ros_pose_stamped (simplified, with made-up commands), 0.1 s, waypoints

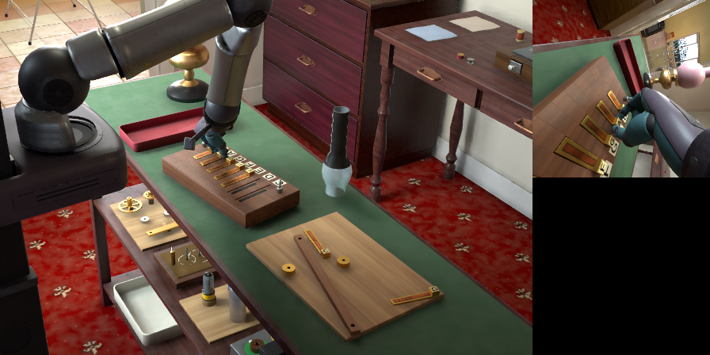R 514 224 58, 46 6 -88, -14 99 -1, 4, tips 16 34 124, 16 59 125, 7 45 62, -10 43 56, -22 42 51. Base. Camera -311 -1161 940, 49 71 -51, 83 -56 2
pose: {position: {x: 0.5140, y: 0.2238, z: 0.0577}, orientation: {x: -0.071, y: 0.968, z: 0.014, w: 0.241}}
gripper: {position: 0.0036}
thumb: {thumb_x: 0.0161, thumb_y: 0.0335, thumb_z: 0.1237}
index: {index_x: 0.0162, index_y: 0.0590, index_z: 0.1248}
middle: {middle_x: 0.0066, middle_y: 0.0452, middle_z: 0.0624}
ring: {ring_x: -0.0101, ring_y: 0.0431, ring_z: 0.0558}
little: {little_x: -0.0221, little_y: 0.0423, little_z: 0.0508}
base: {forward: 0.0000, left: 0.0000, turn_left: 0.000}

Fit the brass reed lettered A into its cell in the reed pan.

pose: {position: {x: 0.5140, y: 0.2237, z: 0.0565}, orientation: {x: -0.071, y: 0.968, z: 0.014, w: 0.240}}
gripper: {position: 0.0000}
thumb: {thumb_x: 0.0166, thumb_y: 0.0380, thumb_z: 0.1227}
index: {index_x: 0.0167, index_y: 0.0554, index_z: 0.1243}
middle: {middle_x: 0.0066, middle_y: 0.0445, middle_z: 0.0629}
ring: {ring_x: -0.0102, ring_y: 0.0433, ring_z: 0.0557}
little: {little_x: -0.0217, little_y: 0.0423, little_z: 0.0507}
base: {forward: 0.0009, left: -0.0005, turn_left: -0.001}
